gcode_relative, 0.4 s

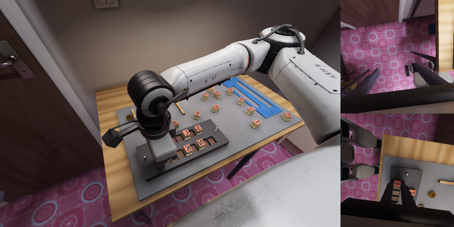R 319 -79 56, 0 0 -100, 100 -1 0, 23. L 350 330 140, 0 0 -100, 0 -100 0, 128. Base. Head -25 47. Camera 142 -34 458, 62 -29 -73, -42 -91 0

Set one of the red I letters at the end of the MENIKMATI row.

T1 G91 G1 X0.0 Y0.0 Z0.9 A0.0 B0.0 C0.0 S37.3
